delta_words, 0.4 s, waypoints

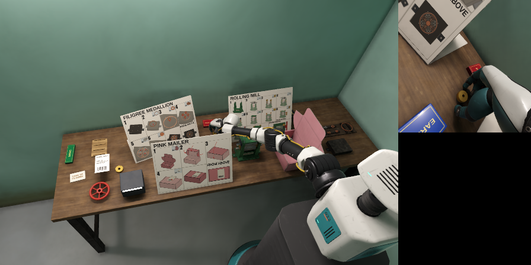R 143 1302 1061, 0 100 0, -67 0 74, 25, tips 15 19 125, 15 75 125, 6 43 74, -10 40 66, -22 39 60. Base. Camera 1319, 3 77 63, 100 -3 0

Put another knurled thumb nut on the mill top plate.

R right 0 tipaway 0 close 8t500506500i499496500m500500500r500500499l500500500 B500500500
